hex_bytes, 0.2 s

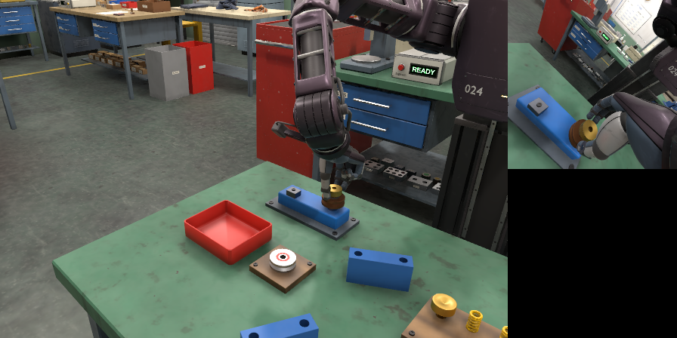R 149 383 678, 0 100 0, 65 0 76, 36, tips 12 15 104, 20 63 105, 5 64 106, -9 34 55, -18 32 50. Base. Camera 1284, 0 45 89, 100 1 0

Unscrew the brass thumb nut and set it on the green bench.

7F78007FC80A7F4D568BE800800800800800800800800800800800800800800800800800800
